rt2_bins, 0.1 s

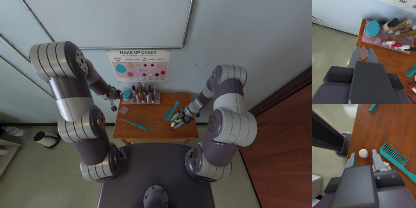R 316 -126 834, -22 57 -79, 94 35 -1, 48. L 465 261 925, 46 4 -89, 10 -100 0, 27. Base. Head 0 57. Camera 12 0 1548, 54 0 -84, 0 -100 0

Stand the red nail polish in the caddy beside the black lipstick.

0 128 128 128 128 128 128 125 128 128 128 128 128 128 181 128 128 128 128 128
